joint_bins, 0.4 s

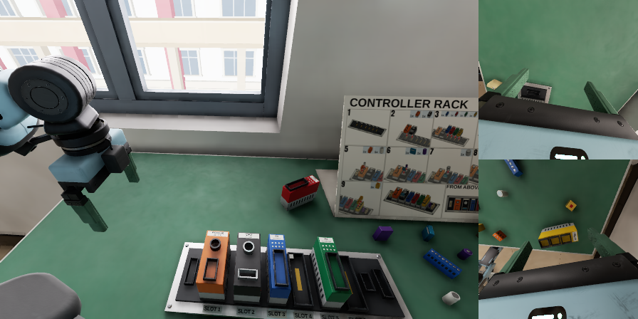R joints 130 66 -87 98 -85 100 -9, 510 -409 122, 0 1 -100, 65 -76 -1, 110. L joints -20 99 70 131 105 -98 -18, 366 359 143, 1 -1 -100, 93 36 0, 110. Torso joints 322. Base. Camera 220 37 436, 73 34 -60, 42 -91 0

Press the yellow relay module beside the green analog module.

113 144 125 145 120 112 128 255 128 128 128 128 128 128 128 254 128 128 128 128
